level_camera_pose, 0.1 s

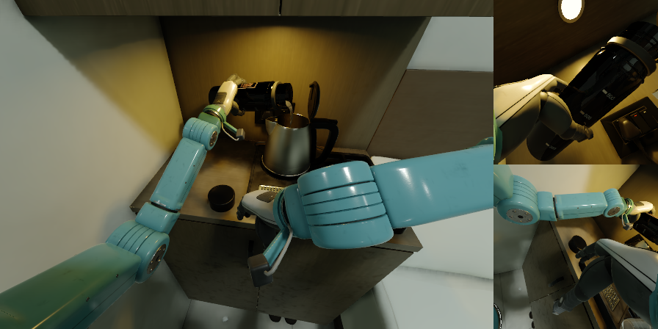R 18 335 191, -5 100 -4, -46 2 89, 96, tips 15 -11 123, 21 104 125, 4 104 126. L -13 214 600, 43 40 81, -2 90 -44, 70, tips 13 -4 124, 21 -89 125, 4 -90 125. Camera 430, 0 63 77, 100 0 0
R504584298495600496454502589096t500500500i500500500m500500500 L497553400543540581498590456070t500500500i500500500m500500500

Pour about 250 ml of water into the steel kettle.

R504584297 L496552400542540581496591458055t505453490i499525498m500517498
